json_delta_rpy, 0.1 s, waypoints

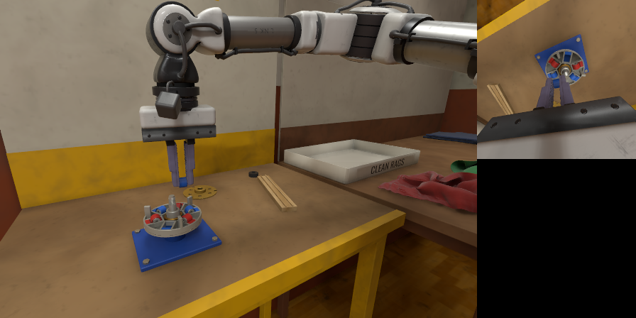R 528 419 128, 7 1 -100, -19 98 -1, 13. Base. Camera 137 385 265, 95 -16 -26, -17 -99 0

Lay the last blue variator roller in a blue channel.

{"arm": {"position": {"x": -17.6, "y": 19.8, "z": -3.3}, "rotation": {"roll": -0.1, "pitch": 1.8, "yaw": -9.9}, "grip": 0.07}, "base": {"forward": 0.5, "left": 0.9, "turn_left": 0.0}}
